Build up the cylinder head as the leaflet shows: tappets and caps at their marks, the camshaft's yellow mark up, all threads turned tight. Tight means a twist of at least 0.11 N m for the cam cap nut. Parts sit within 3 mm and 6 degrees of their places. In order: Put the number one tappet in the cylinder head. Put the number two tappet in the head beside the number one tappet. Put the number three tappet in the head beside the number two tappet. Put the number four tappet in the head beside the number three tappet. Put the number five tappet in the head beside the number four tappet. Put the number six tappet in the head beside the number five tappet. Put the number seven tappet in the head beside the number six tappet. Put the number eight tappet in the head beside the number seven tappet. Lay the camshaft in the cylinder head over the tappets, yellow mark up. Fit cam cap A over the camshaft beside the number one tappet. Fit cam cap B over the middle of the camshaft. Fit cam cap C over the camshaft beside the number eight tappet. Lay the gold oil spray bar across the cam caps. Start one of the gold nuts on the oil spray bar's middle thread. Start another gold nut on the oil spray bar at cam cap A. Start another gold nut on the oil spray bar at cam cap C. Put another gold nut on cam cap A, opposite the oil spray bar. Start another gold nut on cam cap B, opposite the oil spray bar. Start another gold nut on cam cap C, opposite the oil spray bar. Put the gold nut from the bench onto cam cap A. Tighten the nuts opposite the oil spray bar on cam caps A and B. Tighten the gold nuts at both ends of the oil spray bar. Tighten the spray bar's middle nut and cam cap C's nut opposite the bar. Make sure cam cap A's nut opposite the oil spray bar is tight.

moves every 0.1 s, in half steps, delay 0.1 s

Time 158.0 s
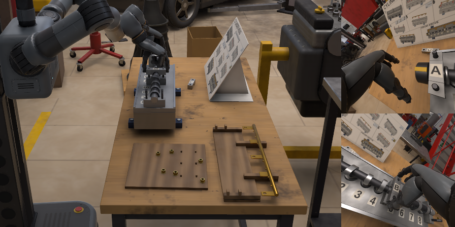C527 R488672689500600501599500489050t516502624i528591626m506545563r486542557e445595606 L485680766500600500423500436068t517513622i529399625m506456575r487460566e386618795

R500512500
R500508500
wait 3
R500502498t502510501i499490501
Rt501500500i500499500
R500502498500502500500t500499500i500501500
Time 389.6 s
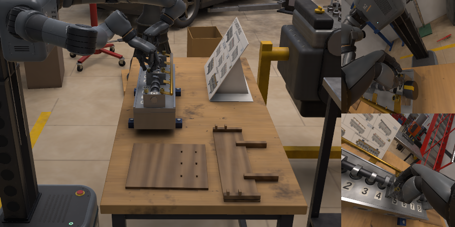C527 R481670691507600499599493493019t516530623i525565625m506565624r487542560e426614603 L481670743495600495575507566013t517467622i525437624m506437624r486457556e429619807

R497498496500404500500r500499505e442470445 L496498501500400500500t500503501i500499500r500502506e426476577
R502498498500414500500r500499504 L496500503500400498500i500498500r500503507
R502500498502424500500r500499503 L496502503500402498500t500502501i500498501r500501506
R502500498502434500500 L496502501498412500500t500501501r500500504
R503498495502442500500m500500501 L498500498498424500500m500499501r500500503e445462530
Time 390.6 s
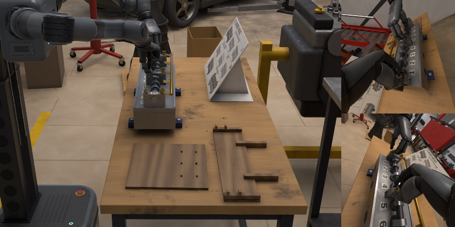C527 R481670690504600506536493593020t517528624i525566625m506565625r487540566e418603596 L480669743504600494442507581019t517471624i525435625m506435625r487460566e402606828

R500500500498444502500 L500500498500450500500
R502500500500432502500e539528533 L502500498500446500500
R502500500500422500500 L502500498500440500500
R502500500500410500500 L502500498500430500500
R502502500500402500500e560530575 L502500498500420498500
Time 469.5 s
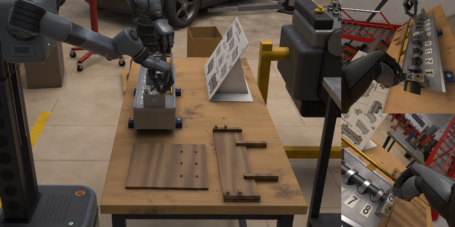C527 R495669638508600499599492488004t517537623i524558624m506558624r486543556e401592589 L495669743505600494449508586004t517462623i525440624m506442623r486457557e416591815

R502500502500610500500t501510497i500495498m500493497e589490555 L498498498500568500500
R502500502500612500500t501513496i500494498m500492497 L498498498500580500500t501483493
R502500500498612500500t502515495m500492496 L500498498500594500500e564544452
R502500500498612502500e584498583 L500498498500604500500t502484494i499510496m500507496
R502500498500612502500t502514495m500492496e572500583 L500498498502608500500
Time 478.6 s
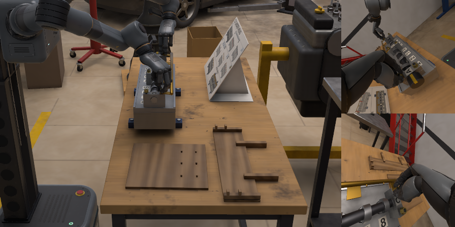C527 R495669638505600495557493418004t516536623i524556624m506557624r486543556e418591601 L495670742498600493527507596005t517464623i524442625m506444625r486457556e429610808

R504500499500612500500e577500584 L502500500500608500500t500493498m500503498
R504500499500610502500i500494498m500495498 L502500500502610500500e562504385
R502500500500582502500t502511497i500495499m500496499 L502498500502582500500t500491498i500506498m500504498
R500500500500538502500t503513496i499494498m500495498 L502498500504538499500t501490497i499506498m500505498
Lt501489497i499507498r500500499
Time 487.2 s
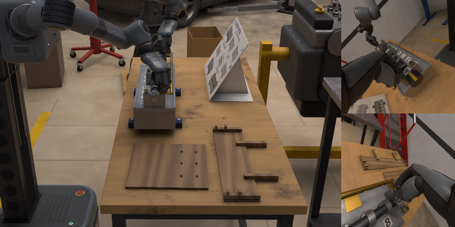C527 R495669638505600494541493409004t516536623i524557625m506556625r486543556e424592606 L495670743497600492546508589000t523459621i524446623m506442624r486457556e435609800

R504502499500606502500t501504499i500498499m500498499 L507500496502600500500e553516393
R502502502500566502500t501500500i500499500m500500499r500499502 L505500495502564500500t496488495m500510495
Rt501501500r500499504 L503498495t496490496i500504498m500509496
Rt502503499i500497499m500498499r500499504 Lt496491497i500503499m500508497
R500500500t501504499m500497499 L503500495502500500500t496492497i500502499
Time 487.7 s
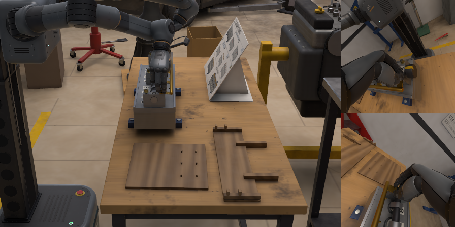C527 R496669638500600493482493402006t516535624i524558625m506558625r487541559e432595615 L495670743494600495587508549000t524459622i524446623m506442625r486457556e442612786

Lm500507497
Rt501505499i500496499m500496499r500500499 Lt495494498i500502499
Rt501506498i500495498m500496498r500501498 Lt495495498i500501499m500506497
Rm500495498
Ri500496499m500496499 Lt496495499i500501500m500505498
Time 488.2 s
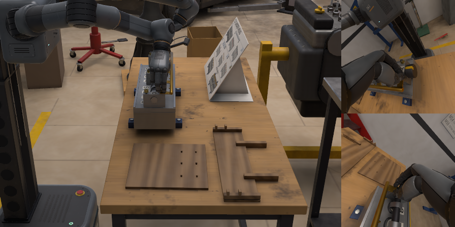C527 R496669638500600493482493402005t517536623i524557625m506557625r487542559e432595615 L495670743494600495587508549000t524459622i524445623m506442625r486457556e442612785

Rt500502500i500498500m500498500 L503498495502498500500t498498499i500501500m500502499
R500500498500496500500t500499500i500501500m500501500r500499501 L503498495502494500500t500501500i500501500m500499500
R500500500500492500500t500499500i500501500m500502500 L502498498502492500500i500499500
R500498500502492500500t500498500i500502500m500503500e498490498 L502496498502492500500t499502500i500498500m500498500
R500496498502486500500t500497500i500502500m500503500 L502496498500486500500t499502500i500497500m500498500
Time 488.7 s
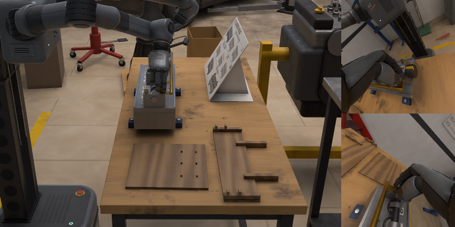C527 R496669639500600493486493401008t517535623i525559625m506558625r487541560e431594615 L495670743494600496585507552002t524460622i524444623m506440625r486457556e441611786

R500496498500476500500t500495500i500505500m500506500 L500496498500474500500t499505500i500495500m500495500r500500501
R500498498500448500500t500495500i501506499m500506499r500499503 L498498500502446500500t496508501i501493501r500501505
R498500498500414500500i500504499r500499505 L498500502502414500500t493509501i501493501r500503506
R494498499500396498500m500502500r500499505e433486430 L495500503500398500500t493508501i500497501r500502507e436474597
R492496502500392498500r500500504 L493498504500394500500t496503500r500501505
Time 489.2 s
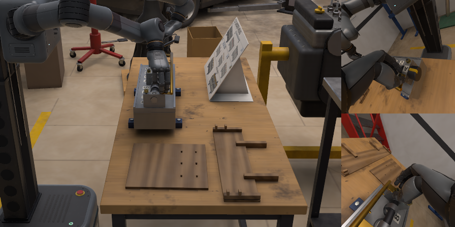C527 R496669638503600493535493407020t517529623i525565624m506566624r487540563e421591604 L496669742497600494549507587018t519470623i525435624m506435625r487459562e432608803

R494498499500392500500m500499500 L494496501500400500500t499500500r500500504
R495502497500392500500e409506435 L496500501500406500500e434458556
R499502496502394500500 L500502498500418498500
R499500496502398500500 L500500500500430498500
R499500496502410500500 L498500500500442500500
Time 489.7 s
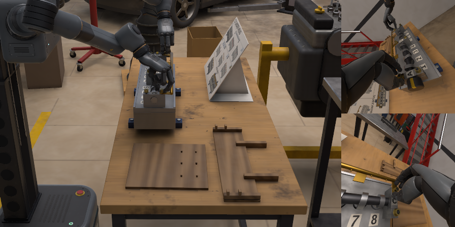C527 R495669638507600498598492480020t517529623i525565624m506565624r487540566e399592588 L495669742503600494467507594020t517471623i525435625m506435625r487460566e417598817

R499500496502424500500 L498500500500452500500
R501500496502438500500 L500502500500458498500e484472501
R504500497502450500500e497484505 L500502500500462498500
R502498498500456498500 L498500498500464500500
R502498498500460498500 L498500500500462500500
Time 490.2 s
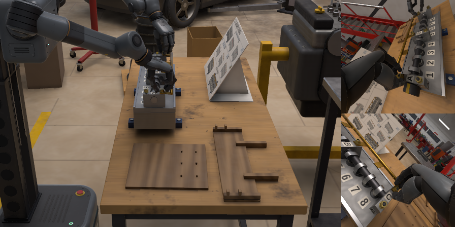C527 R495669637507600503591492541020t517529623i525565624m506565624r487540566e395590588 L495669742505600495431507572020t517471623i525435625m506435625r487460566e412592818

R500500498500464500500 L500500500500458500500
R500500500498466500500 L500500498498450500500
R500500498498462502500 L502500498500438498500
R500500498500458502500 L502500498500426498500e522512489
R500502500500450500500 L503498495500414498500
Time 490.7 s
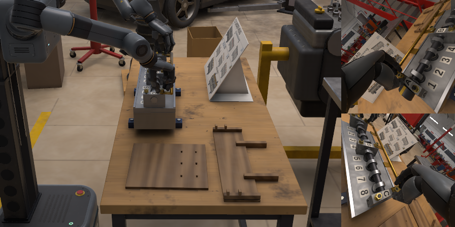C527 R495669637506600505571492570020t517529623i525565624m506565624r487540566e399591589 L495669742507600498405507531020t517471623i525435625m506435625r487460566e414596818

R500502498500440500500 L503498495500402500500
R500500500500424500500e555524519 L503500495500396500500e571502436
R502500500500410500500 L504502497500394500500
R504500499500400500500 L504500497502394500500e570504414
R504502499498394502500e593538565 L502502500502394502500
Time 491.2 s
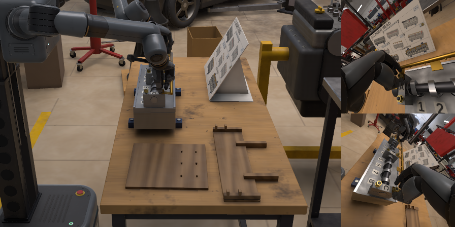C527 R495669637503600507511493599020t517529623i525565624m506565624r487540566e415599595 L495669741507600503419507442020t517471623i525435625m506435625r487460566e432598801

R504500501498392500500 L502500500500394502500
R502500502498392500500e586532589 L502502500500394502500e544490405
R500504500496392501500 L500504500501394504500e531462394
R502504500496394501500 L500498500500398502500e519452394
R502502500496428501500 L500496498500430500500e510472429
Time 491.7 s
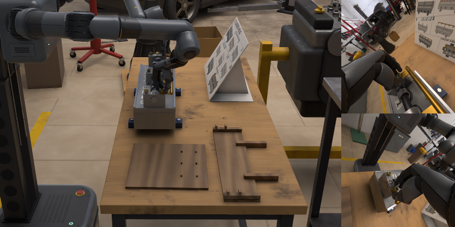C527 R495669637496600506422493562020t517529623i525565624m506565624r487540566e436607617 L496670742500600506504506400020t517471623i525435625m506435625r487460566e441593776

R500498500496472501500 L500496498500472500500
hold
hold
hold
hold
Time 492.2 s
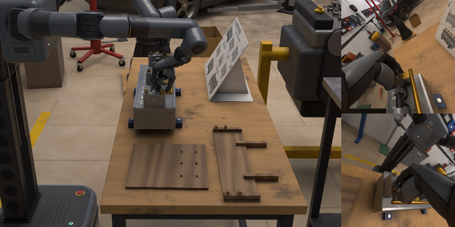C527 R495669637495600504410494543020t517529623i525565624m506565624r487540566e437607620 L495669741498600506525506403020t517471623i525435625m506435625r487460566e442592772

hold
hold
hold
hold
R500500500 Le503522516
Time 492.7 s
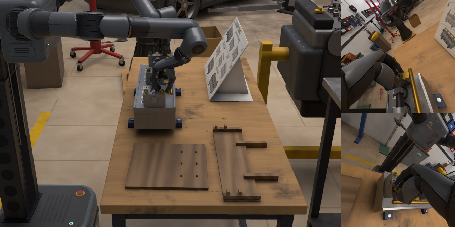C527 R495669637495600503410494544020t517529623i525565624m506565624r487540566e437607620 L495670741498600506525506403020t517471623i525435625m506435625r487460566e442592772

Le505540525
Le506550527
L500500500e505552524
Le503540516
hold
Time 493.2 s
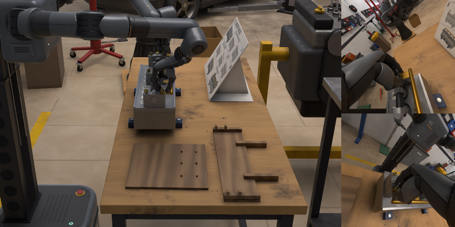C527 R496669637495600503410494544020t517529623i525565624m506565624r487540566e437607620 L496670741498600506525506403020t517471623i525435625m506435625r487460566e443604778

hold
hold
R500500500500502500500t500504500i500496500m500496500 L500500500500502500500t500496500i499506500m500506499
R498502500500504500500 L500500500500506498500e500488498
R498502500500506500500t500504500i500496500m500496500 L500500500500506498500t500496500i499506500m500506500e498486500
R498500500500508500500t500504500i500496500m500495500 L500500498500506500500t500496500
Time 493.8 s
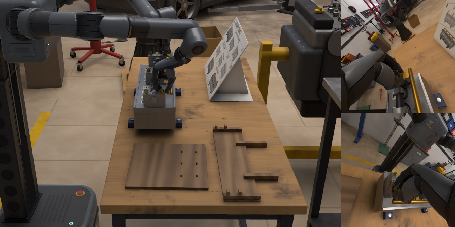C527 R495670637495600503411494545014t516531623i525562624m506561624r487540566e437607620 L496670741499600506523506403011t517468623i525440625m506440624r487460566e443603778

R500500500500508500500i500496500 L500500498500508500500t500496500m500502500
R500500500500510500500t500499500i500500501m500501500 L498500498500512500500t500497499i500504499m500502499
R500500500500520500500t501511497i500496499m500496498r500500499 L498500500500522500500t501490496i499509497m500506497r500500498
R498500500500536500500t502519492i499491496m500491495r500500497 L498500500500536500500t502482493i499513495m500509495r500500497
R498500498502566500500t502516495i499492497m500492497 L498500498500564500500t501484494i499511496m500508496
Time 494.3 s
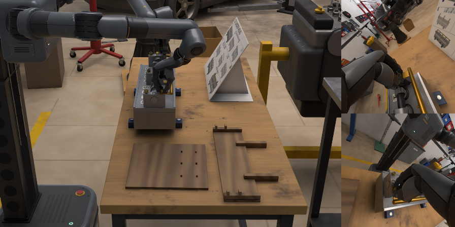C527 R496670637495600504418494558006t517536623i525559625m506557624r487540566e435607616 L496670741500600506508506401006t517465623i524442625m506443624r487460565e442602781

R496500499502592500500t502511496i500494498m500495498r500500497e441474422 L498500498500590500500r500500497e473474557
R496498499500604500500t502515495i499493497m500494497r500500497 L498498498500602500500t502484494r500500497
R496500501500608500500t503517493i499491496m500493496 L498498500500602500500i499511495
R498500502502608500500t504519492m500491495r500500497e408460429 L498500500500604500500r500500497e445482581
R503500504502604498500t506521492i499490497m500489495 L498500500500604500500
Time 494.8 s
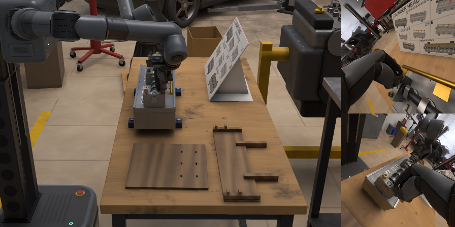C527 R494670637500600506494494600006t514537622i525558624m506560624r487540561e414599595 L495670741506600505430508429005t517463622i525441625m506443624r487460561e432596800

R503500504500594500500t506523490i499492497m500485493r500501497 L500500500498604500500
R500500502500582500500t504524489i499491496 L498500500498602500500t501484494i499513495m500509495r500499498e429498572
R502500502502568500500t503523490i499491496r500501498 L498500500500600500500
R502500500502556500500t502519492i499493497m500490495r500501498e471474496 L500500500500594500500i499514495r500499498
R502500500500546500500t502518493i500494498r500501499 L500500500498580502500r500499499
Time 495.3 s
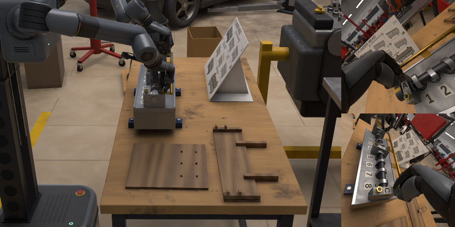C527 R494670637505600505565493576003t517538622i524556623m506558624r487542557e399591589 L495670742508600500402508518004t517463622i525441625m506443624r487459558e415595818

R502500500500540500500r500501499 L498500500498566502500
R502500500500536500500 L500500500498556500500
R502500500500534500500e489506494 L500500500500548502500e503468487
R502500500500534500500 L500500500500540502500
R502500500500536500500t501517493m500491495 L500500500500534502500
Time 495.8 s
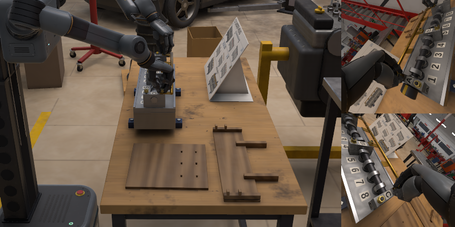C527 R494670638507600503587493548003t517537622i524556623m506558624r486543556e395590588 L495670742506600496427508568004t517463622i525442625m506443624r487458557e413589817

R502500502500542500500 L500500500500532502500
R502500502500552500500 L500500500500536502500t502485495i499512496m500509496r500499499
R502500502500566500500 L498500500500542502500t502488496i499511496m500507497
R502500502500580500500 L498500500500548500500t502486496i499512496m500508497
R504500501500592498500e554496526 L498500500500558500500t502486495e529534490
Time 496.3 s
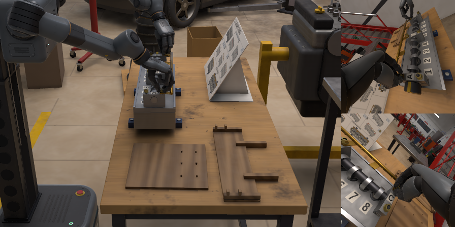C527 R495670638507600500600493500003t516538622i524556623m506558624r486543556e399592588 L495670742504600494455507589005t517464622i524442625m506443624r486457556e416594816

R504500501500602498500 L500500502500570502500i499511496m500507497
R504500499500608500500 L500500500500584502500t501488496i499510497m500506497
R506500499500610502500e592490569 L500500500500594500500t501490497i499509497m500505497e564542444
R504500497500608502500 L500500500500600500500t501491497
R504500497500608500500t503519493m500489495e578496580 L502500500502604500500i499508497m500504498
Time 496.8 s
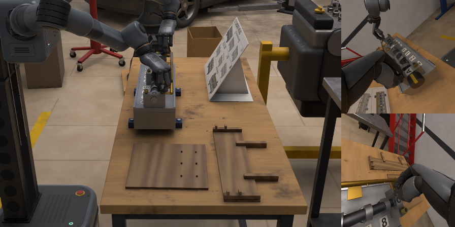C527 R495670639505600495557493418003t515537622i524556623m506559624r486543556e420591603 L495670742499600492528508596005t517464623i524442625m506444624r486457556e431606804

R504500497498610500500 L502500500502606500500t501492497
R502498498498602502500t504520493i500493498m500488495e557514570 L502500500502598500500m500503498e551516400
R500500498500564502500 L500500500502560500500t501490497m500504498
Rt503518493i500493498 L500498502504522499500t501488496i499509497m500504498
R496500499t503517494i500495498m500489495 L500498500t501486495i499510496m500505498
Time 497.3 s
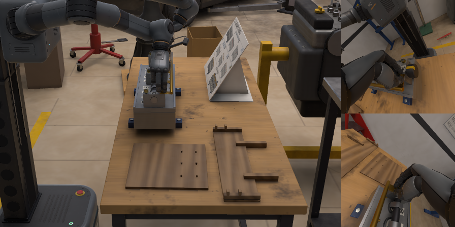C527 R496670638500600493482493402003t516538623i524556624m506559625r486543556e432593616 L495670742494600495586508550005t518465623i524442625m506444624r486457556e442610785

Rt502515495m500490495 Lt500491497i499507497m500502499
Rt502513495i500496498m500491495
Rt502511496m500491496 Lt501489497i499507497m500503499
Rt501510496i500497499m500492496 Li499508497
Rt500505499i500499500m500497499 L500498500500496500500t500495499i500504499m500502500
